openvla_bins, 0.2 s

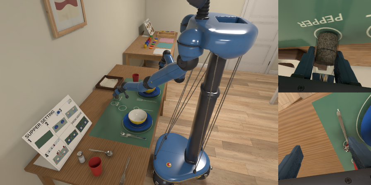R 236 -230 1790, -18 71 68, -45 55 -70, 92. L -230 16 1614, -49 33 81, -71 40 -58, 40. Base. Camera 1719, -1 -83 -56

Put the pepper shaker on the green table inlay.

128 128 128 128 128 128 250 128 128 128 128 128 128 96 128 128 128
